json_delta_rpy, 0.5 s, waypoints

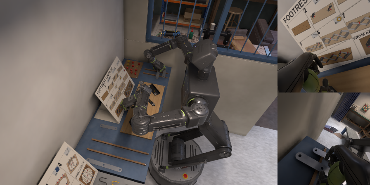R 274 -487 825, -2 -17 -98, -100 8 1, 20, tips 16 22 107, 17 71 107, 7 44 74, -9 40 66, -22 39 59. L 452 53 888, 0 0 -100, -98 -17 0, 20, tips 16 -22 107, 17 -71 108, 6 -43 74, -9 -40 66, -22 -40 59. Base. Camera 291 921 1950, 8 -70 -71, -99 -15 4

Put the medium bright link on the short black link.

{"right": {"position": {"x": 0.8, "y": -0.6, "z": -19.3}, "rotation": {"roll": 0.0, "pitch": -0.1, "yaw": 0.1}, "thumb": {"thumb_x": 0.0, "thumb_y": 0.1, "thumb_z": 0.0}, "index": {"index_x": -0.5, "index_y": 0.2, "index_z": -0.3}, "middle": {"middle_x": 0.0, "middle_y": 0.0, "middle_z": 0.1}, "ring": {"ring_x": 0.0, "ring_y": 0.0, "ring_z": 0.1}, "little": {"little_x": 0.1, "little_y": 0.0, "little_z": 0.0}}, "left": {"position": {"x": 0.1, "y": 0.0, "z": 0.0}, "thumb": {"thumb_x": 0.5, "thumb_y": -0.2, "thumb_z": 0.4}, "index": {"index_x": -0.2, "index_y": -0.3, "index_z": -0.4}, "middle": {"middle_x": 0.0, "middle_y": 0.0, "middle_z": 0.2}, "ring": {"ring_x": 0.0, "ring_y": 0.0, "ring_z": 0.1}, "little": {"little_x": 0.1, "little_y": 0.0, "little_z": 0.1}}, "base": {"forward": -0.1, "left": 0.2, "turn_left": 0.0}}
